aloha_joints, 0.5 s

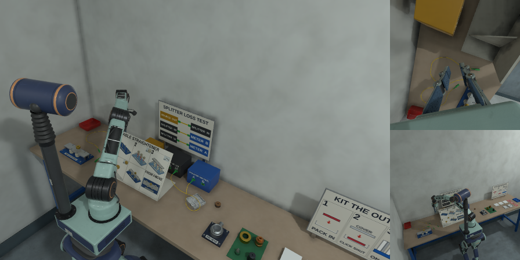R joints -26 52 24 52 -18 79 -80, 549 386 997, -1 1 -100, -82 -57 1, 30. Torso joints 343. Base. Camera -498 -736 1977, 74 41 -53, 52 -85 8
[-0.451, 0.914, 0.421, 0.907, -0.320, 1.382, -1.397, 0.22, 0.343, 0.000, 0.000, 0.000]

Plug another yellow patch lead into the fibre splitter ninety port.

[-0.450, 0.912, 0.421, 0.909, -0.320, 1.381, -1.397, 0.22, 0.343, 0.000, 0.046, 0.000]
